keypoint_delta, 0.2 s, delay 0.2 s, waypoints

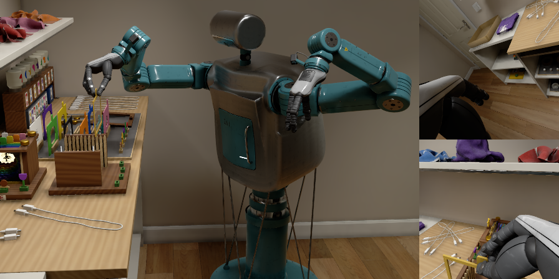R -331 357 1622, -1 75 -66, -100 -5 -4, 0, tips 15 39 124, 24 53 126, 7 52 125. L 239 392 1433, 0 100 0, 52 0 85, 96, tips 15 12 123, 21 -106 124, 4 -106 125. Base. Camera 638, 0 30 96, 100 -1 0

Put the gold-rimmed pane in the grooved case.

R503519494501500499501500499t501510497i499495498m499494497 L501500501498500499498499499 B501500500
